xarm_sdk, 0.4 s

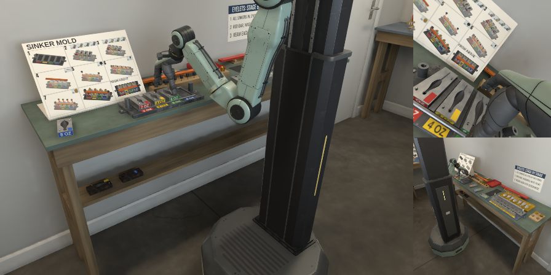R 212 -452 923, 0 -2 -100, 0 -100 2, 115, tips 19 -12 148, 31 122 150, 8 127 150, -14 49 72. Base. Camera 844 719 1420, -51 -71 -49, -81 59 -1
arm.set_servo_cartesian([212.1, -452.3, 923.5, 179.1, 0.2, -0.3])
arm.set_gripper_position(850)
arm.move_thumb(19.1, -11.6, 147.7)
arm.move_index(30.7, 122.1, 150.2)
arm.move_middle(8.4, 126.5, 150.0)
arm.move_ring(-13.5, 49.4, 72.1)
base.move(0.0, 0.0, 0.0)

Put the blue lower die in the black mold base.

arm.set_servo_cartesian([300.9, -448.4, 931.3, 179.1, 0.3, -3.3])
arm.move_thumb(19.1, -13.1, 147.1)
arm.move_index(30.8, 125.8, 148.9)
arm.move_middle(8.4, 126.0, 149.9)
arm.move_ring(-13.3, 48.4, 79.8)
base.move(0.1, 0.0, 0.0)
